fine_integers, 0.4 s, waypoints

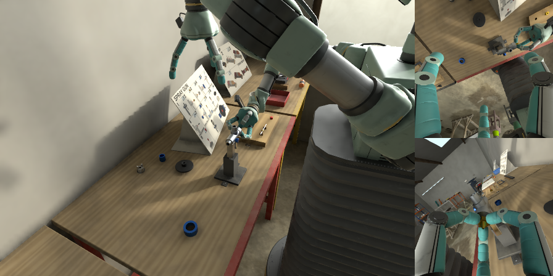R 457 -16 164, 6 100 1, 45 -2 -89, 13, tips 0 -15 131, 12 6 131, -13 6 132. L 518 125 432, 0 0 -100, 0 -100 0, 142, tips 0 82 147, 71 -41 147, -71 -41 147. Base. Camera 243 695 644, 36 -74 -57, -92 -40 -6
45708,-1559,16402,-15484,-3200,-4216,1330,0,-1549,13119,1244,585,13144,-1321,647,13161,51766,12533,43186,-31407,-5,32,14210,0,8202,14656,7110,-4105,14652,-7109,-4104,14653,0,0,0

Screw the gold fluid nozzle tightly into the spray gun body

45602,-1703,16371,-15467,-3149,-4143,1219,0,-1555,13121,1245,636,13145,-1323,699,13163,51761,12495,43182,-31401,-8,26,14210,0,8202,14656,7110,-4105,14652,-7109,-4104,14653,-2,-2,0
